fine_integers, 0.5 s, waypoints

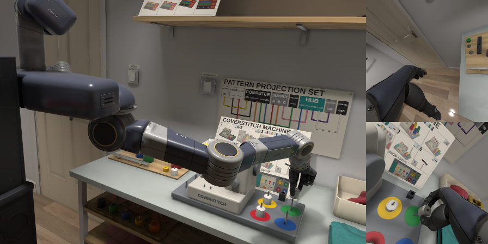R 468 -717 113, 0 0 -100, 94 -35 0, 22, tips 15 29 124, 24 66 125, 7 67 124, -10 42 56, -22 42 51. L 488 270 251, 0 0 -100, -86 -50 0, 96, tips 15 12 123, 21 -106 124, 4 -106 125, -13 -107 122, -28 -104 102. Base. Camera -527 -616 579, 92 31 -25, 34 -94 6
46792,-71702,11267,-25809,-17870,-17,2227,1506,2898,12355,2384,6556,12518,656,6694,12443,-987,4213,5637,-2205,4198,5105,48848,26983,25114,-27226,15673,-5,9600,1505,1200,12308,2111,-10565,12424,396,-10619,12530,-1255,-10690,12154,-2815,-10438,10222,0,0,0

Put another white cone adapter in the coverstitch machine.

46793,-71668,10189,-25866,-17907,-512,746,1610,4238,11972,2263,5912,12279,627,5956,12182,-998,4188,5637,-2174,4199,5098,48834,26991,25128,-27220,15669,-23,9600,1504,1197,12309,2112,-10564,12424,395,-10617,12531,-1257,-10692,12153,-2816,-10436,10223,-16,-9,-1
